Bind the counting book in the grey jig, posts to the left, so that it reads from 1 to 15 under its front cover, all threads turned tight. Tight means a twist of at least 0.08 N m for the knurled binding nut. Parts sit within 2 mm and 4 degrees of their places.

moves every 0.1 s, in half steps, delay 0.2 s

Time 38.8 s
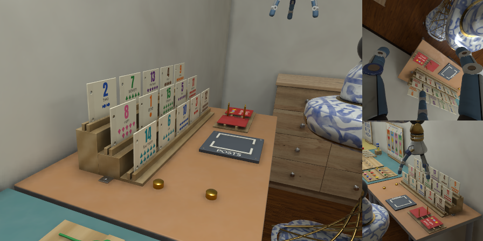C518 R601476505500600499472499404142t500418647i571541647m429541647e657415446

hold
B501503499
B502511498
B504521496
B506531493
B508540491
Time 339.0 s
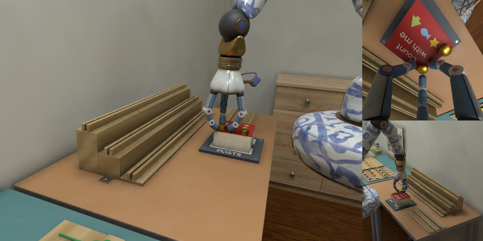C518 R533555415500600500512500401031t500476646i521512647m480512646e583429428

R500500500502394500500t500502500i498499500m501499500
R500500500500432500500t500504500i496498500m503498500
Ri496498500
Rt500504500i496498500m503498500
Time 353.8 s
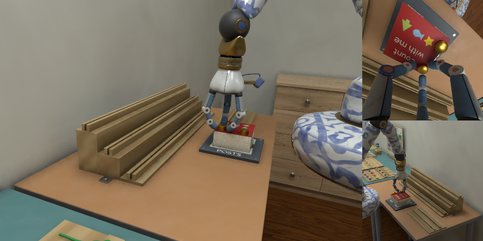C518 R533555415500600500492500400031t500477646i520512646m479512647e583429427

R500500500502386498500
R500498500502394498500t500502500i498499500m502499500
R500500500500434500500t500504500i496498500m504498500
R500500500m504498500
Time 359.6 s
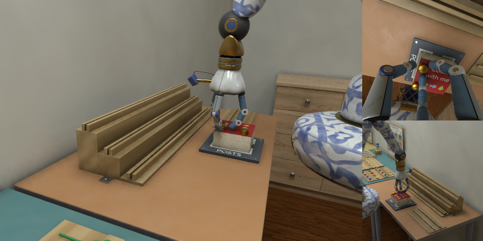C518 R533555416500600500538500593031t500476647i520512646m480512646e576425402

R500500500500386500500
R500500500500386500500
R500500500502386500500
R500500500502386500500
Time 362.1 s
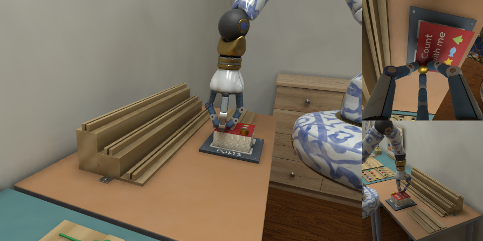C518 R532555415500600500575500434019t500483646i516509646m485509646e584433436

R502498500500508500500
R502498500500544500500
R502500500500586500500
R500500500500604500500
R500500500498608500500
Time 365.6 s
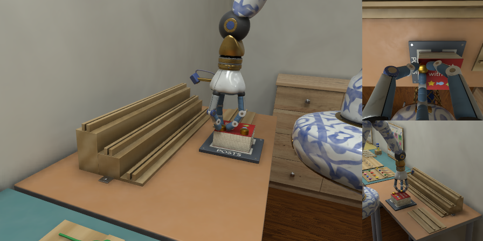C518 R532555416500600500578500562017t500484646i516508646m486507645e575425398

R502500500500548498500i479490488
R502500500500558498500
R502500502500562500500
R502500502500562500500
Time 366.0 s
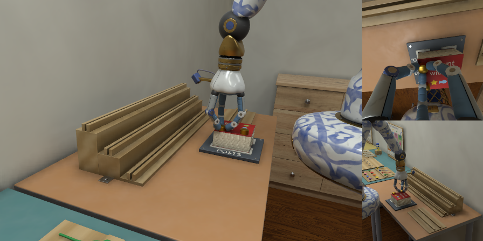C518 R532555416500600500591500542017t500484646i516507646m487508645e574425396

R502500502498558500500i477493488m515489491
R502500502498538500500
Ri477495488m514486490
Ri477497489m514484490
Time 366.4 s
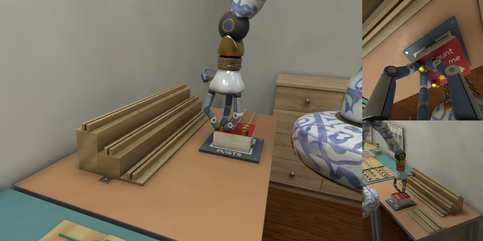C518 R532555416499600500600501501017t500484646i516505645m488511645e574425393

hold
Rt501512494i484495492m510487493
Rt500504498i494499498m504496498
Rt500499500i501500500m500501500
Rt500499500i501501500m499501500
Rt500499500i501502500m498501500
Rt500499500i501502500m498501500
Rt500495500i504504500m494502500
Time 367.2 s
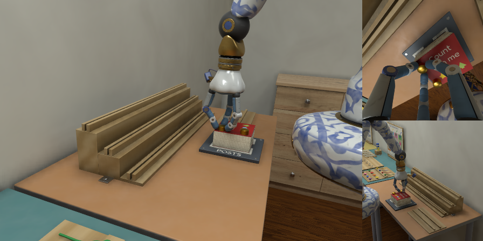C518 R533555416500600500600500498022t500480646i518506646m486512646e574425393

Rt500491500i506506501m491502501
Ri505506501
R500500500t500496500m495501501
Ri501503500m497500500
hold
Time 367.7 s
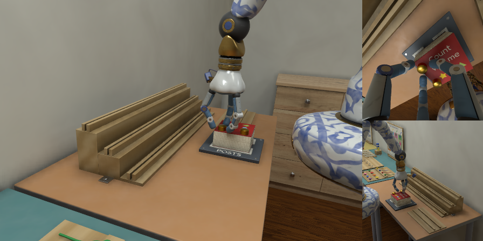C518 R533555416500600500600500498037t500472647i523512646m478514646e574425393

R500496500
R502476500
R504452500502496500500
R516442499502480500500
R528442499500460498500
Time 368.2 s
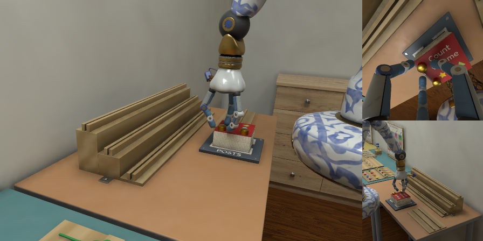C518 R533552416500600500600500498039t500472647i524514646m476514646e578423392

R540446498500444498500
R544450496502436500500
R544456496502438500500
R538464496500444498500
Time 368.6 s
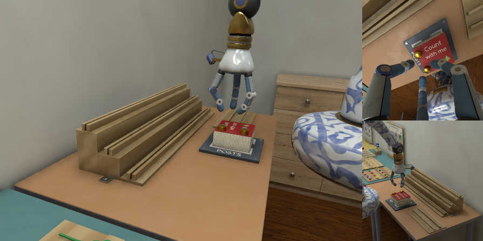C518 R538541416500600500597500525039t500472646i524514646m476514646e590418394

R526474499500460498500
R516484499500478498500
R508492498500490498500
R502496500500494500500
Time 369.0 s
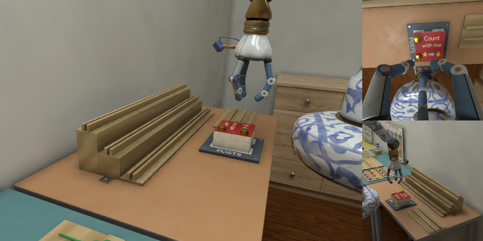C518 R546533415500600500578500562039t500472646i524514646m476514646e605415396

hold
hold
hold
hold
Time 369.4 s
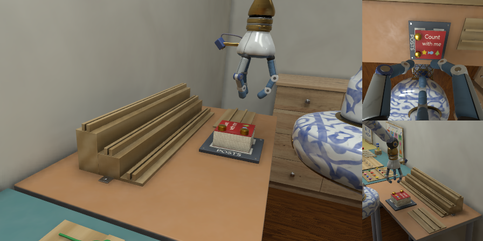C518 R547532415500600500576500565039t500472646i524514646m476514646e606415396

hold
hold
hold
hold
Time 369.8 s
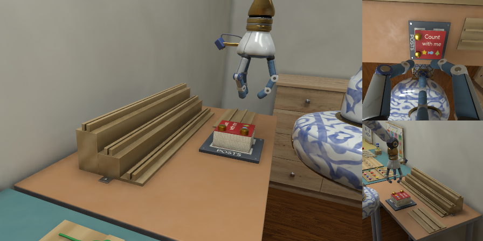C518 R547532415500600500576500565039t500472646i524514646m476514646e606415396

hold
hold
hold
hold
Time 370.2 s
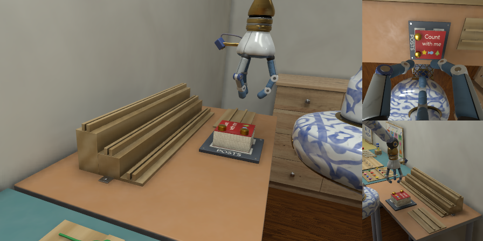C518 R547532415500600500576500565039t500472646i524514646m476514646e606415396

done
